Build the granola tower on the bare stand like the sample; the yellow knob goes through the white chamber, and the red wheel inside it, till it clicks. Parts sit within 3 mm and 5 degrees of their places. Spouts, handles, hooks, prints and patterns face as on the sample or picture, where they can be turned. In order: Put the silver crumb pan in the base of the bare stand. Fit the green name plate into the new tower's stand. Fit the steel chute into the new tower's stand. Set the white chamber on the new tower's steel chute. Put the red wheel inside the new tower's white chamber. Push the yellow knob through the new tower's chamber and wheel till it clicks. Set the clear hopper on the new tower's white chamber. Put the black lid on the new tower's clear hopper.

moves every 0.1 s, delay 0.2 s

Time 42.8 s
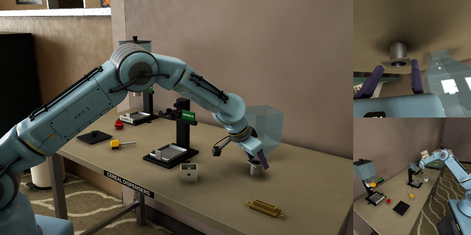C517 R560604482546587519462500593064e473524437

R500500500500500500460
R500500500500500500490
R500500500500500500490
R500500500500500500490
hold
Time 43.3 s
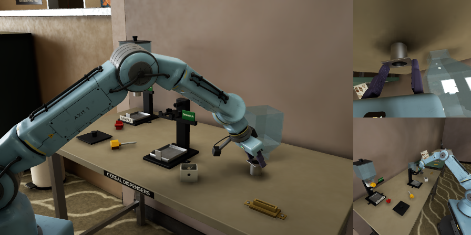C517 R561604482546587519462500593050e473524437

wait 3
R500492499
R499483497500498500500
R495475492501496499500
R491471489502494499500
R485463488503492498500
R479457489503490497500
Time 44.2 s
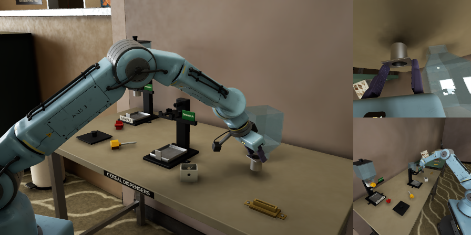C517 R559596479546586522458499591050e470518431

R472454492503490497500
R468456498502491498500
R464458504502492498500
R461461508502493498500
R459464512501493498500
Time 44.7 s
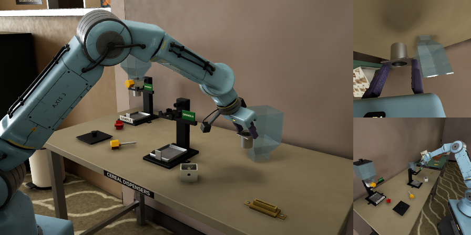C517 R547575476546583533445498583050e459504419

R458466515501494498500e467479493
R457469519501495499500
R456473521501495499500
R454478525501494499500
R455483526501495498500
